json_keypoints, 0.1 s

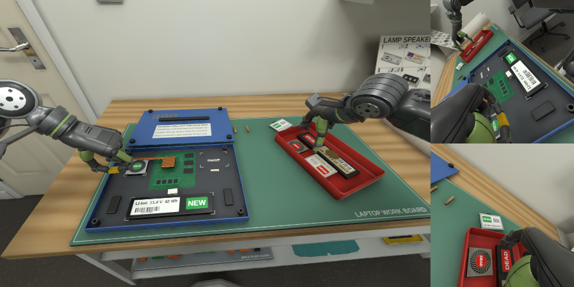R 470 -350 852, 2 1 -100, 98 -18 1, 84, tips 15 -2 124, 24 97 126, 7 96 125, -10 41 66, -21 40 59. L 406 203 854, 0 -1 -100, 5 100 -1, 10, tips 18 -29 107, 18 -63 108, 6 -45 63, -10 -43 55, -22 -42 50. Base. Head -7 43. Camera 103 -11 1204, 73 -9 -68, -12 -99 0
{"right": {"points": [467.9, -351.7, 972.0, 418.9, -340.7, 851.3, 520.9, -359.8, 852.8], "thumb": [15.2, -2.3, 124.3], "index": [23.7, 96.8, 125.6], "middle": [6.6, 96.2, 124.9], "ring": [-9.7, 40.8, 66.4], "little": [-21.0, 39.6, 59.3]}, "left": {"points": [405.2, 203.9, 974.0, 406.5, 218.1, 853.9, 405.1, 187.8, 854.1], "thumb": [18.1, -28.9, 107.0], "index": [17.6, -63.3, 108.3], "middle": [6.3, -44.9, 62.9], "ring": [-10.0, -43.2, 55.3], "little": [-22.2, -41.5, 50.4]}, "base": [0.0, 0.0, 0.000], "head": [-0.124, 0.751]}

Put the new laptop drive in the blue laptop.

{"right": {"points": [507.6, -345.5, 971.8, 462.3, -321.6, 851.6, 555.1, -367.0, 852.0], "thumb": [15.1, -2.6, 124.4], "index": [23.6, 96.6, 124.9], "middle": [6.6, 96.4, 124.9], "little": [-20.8, 39.6, 59.5]}, "left": {"points": [405.4, 204.2, 973.9, 406.4, 213.0, 853.8, 405.5, 193.0, 854.0], "thumb": [17.7, -36.9, 102.9], "index": [19.7, -53.0, 103.1], "middle": [6.3, -44.9, 62.8], "ring": [-10.2, -43.0, 55.4], "little": [-21.7, -41.5, 50.9]}}
